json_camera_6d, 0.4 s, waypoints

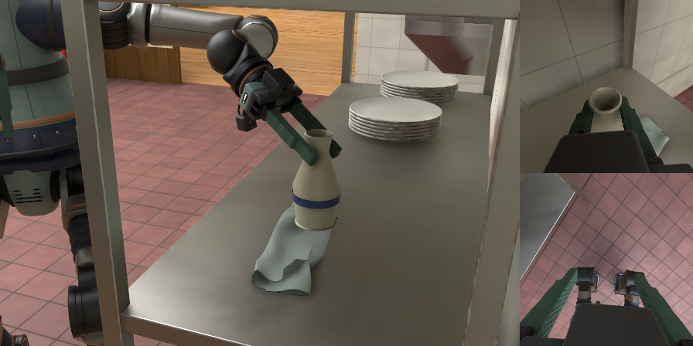R -412 -63 826, 0 92 38, -98 8 -19, 80. L 83 -29 781, 58 69 -44, -76 25 -60, 34. Camera 432, 0 -92 -38
{"right": {"position": [-0.412, -0.063, 0.826], "rotation": [0.202, 0.376, -0.904, -0.979, 0.078, -0.187], "gripper": 0.080}, "left": {"position": [0.083, -0.029, 0.781], "rotation": [0.301, -0.682, -0.667, -0.760, 0.251, -0.599], "gripper": 0.034}}

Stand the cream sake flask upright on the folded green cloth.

{"right": {"position": [-0.412, -0.063, 0.826], "rotation": [0.202, 0.376, -0.904, -0.979, 0.078, -0.186], "gripper": 0.080}, "left": {"position": [0.064, -0.009, 0.783], "rotation": [0.292, -0.679, -0.674, -0.777, 0.243, -0.581], "gripper": 0.000}}
